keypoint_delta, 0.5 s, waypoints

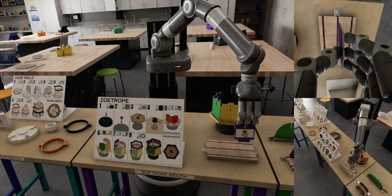R 397 494 819, -1 99 -14, -21 -14 -97, 0, tips 0 -12 175, 30 9 178, 0 10 178, -30 11 178. Base. Camera 673, -3 40 91, 100 7 0

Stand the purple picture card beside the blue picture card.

R480378566537492463535487464t500512494i500494497m500493498r500492497 B500500500
